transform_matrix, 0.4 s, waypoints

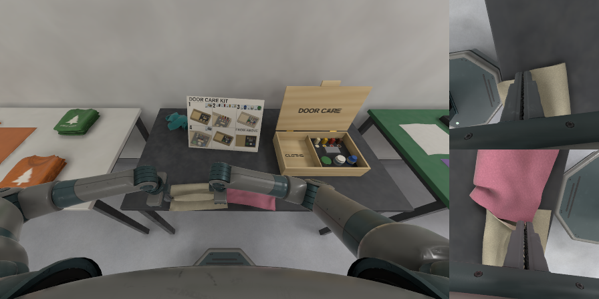R 419 17 43, 11 0 -99, -99 0 -11, 3. L 411 266 34, 10 0 -99, 99 0 10, 2. Base. Head 0 52. Camera 131 2 772, 61 0 -79, 0 -100 0
right matrix: -0.001 -0.994 0.109 0.419 -1.000 0.001 0.001 0.017 -0.001 -0.109 -0.994 0.043; gripper: 0.003
left matrix: 0.000 0.995 0.103 0.411 1.000 0.000 0.005 0.266 0.005 0.103 -0.995 0.034; gripper: 0.002
base: 0.000 0.000 0.000
head: 0.000 0.906

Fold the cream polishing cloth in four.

right matrix: 0.000 -0.920 0.391 0.409 -1.000 0.000 -0.001 0.013 0.001 -0.391 -0.920 0.055; gripper: 0.000
left matrix: -0.002 0.916 0.400 0.405 1.000 0.000 0.004 0.265 0.004 0.400 -0.916 0.047; gripper: 0.003
